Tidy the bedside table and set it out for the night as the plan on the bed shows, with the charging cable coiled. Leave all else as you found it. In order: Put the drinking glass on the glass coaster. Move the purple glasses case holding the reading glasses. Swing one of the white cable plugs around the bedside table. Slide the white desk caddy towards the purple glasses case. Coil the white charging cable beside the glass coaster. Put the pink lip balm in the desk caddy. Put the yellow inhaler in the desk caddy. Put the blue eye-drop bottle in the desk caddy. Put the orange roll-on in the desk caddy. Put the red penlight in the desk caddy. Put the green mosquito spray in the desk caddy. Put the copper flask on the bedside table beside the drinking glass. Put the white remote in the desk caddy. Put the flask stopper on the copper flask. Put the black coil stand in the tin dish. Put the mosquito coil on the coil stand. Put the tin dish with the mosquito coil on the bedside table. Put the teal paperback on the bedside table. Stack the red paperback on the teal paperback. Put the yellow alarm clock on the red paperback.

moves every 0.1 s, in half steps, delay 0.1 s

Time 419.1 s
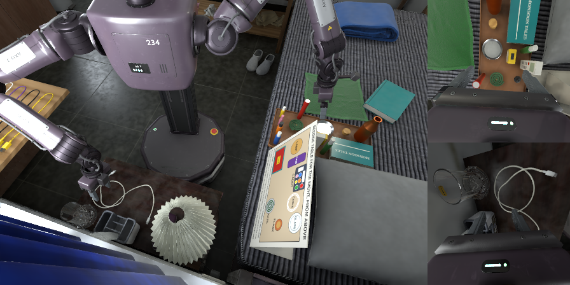C559 R386718319488595472524530592058e334611362 L611684403528596492470500405110e554556433

R515486445497416532500e531478466
R516488447498418533500
R514488449496418536500e525492477
R515492451497418538500e523496478
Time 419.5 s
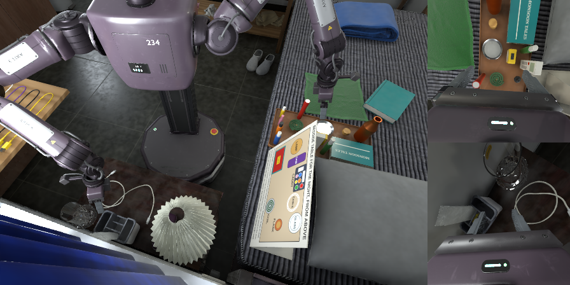C559 R389715306485591462456529585058e341607355 L611684403528596492470500405110e554556433

R513498453497422538500e519506485
R508502459499430537500e518510487
R506508468500440533500e512512489
R503510481499456523500e507510496
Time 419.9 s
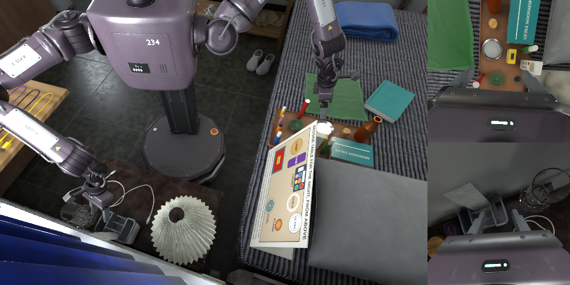C559 R392715296484587453412509546058e346608351 L611684403528596492470500405110e554556433

R500506490497474513500e504504499
R499502496498488507500e500506500
R500500500499496504500
R500500500500498502500
